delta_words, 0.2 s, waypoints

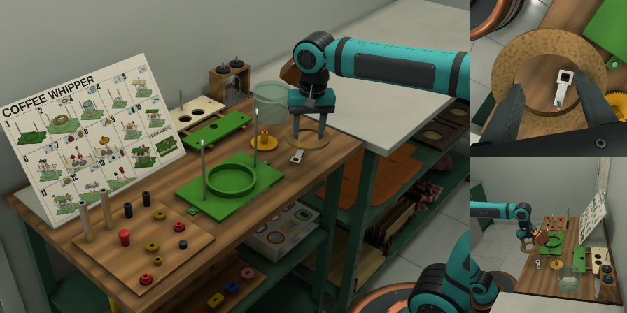R 189 723 1130, 1 100 1, -100 1 -3, 52. Base. Camera 847, 0 58 82, 100 0 0

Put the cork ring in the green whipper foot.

R left 49 up 34 near 49 tipnear 1 open 6
